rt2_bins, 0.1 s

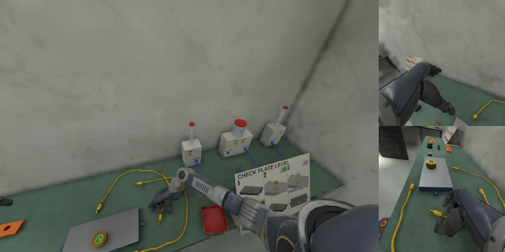R 409 28 35, -42 18 -89, 40 92 0, 17, tips 17 25 107, 17 69 108, 6 44 74, -10 40 66, -21 39 60. L 440 421 421, 47 -12 -87, -62 -75 -23, 96, tips 15 12 123, 21 -106 124, 4 -106 125, -13 -107 122, -28 -104 102. Base. Camera 116 -25 774, 76 -24 -61, -30 -95 0

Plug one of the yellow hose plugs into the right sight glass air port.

0 127 130 121 128 128 126 210 128 128 128 128 128 128 128 128 128 128 128 128 128 128 128 128 128 128 128 128 128 0 128 128 128 128 128 128 128 128 128 128 128 128 128 128 128 128 128 128
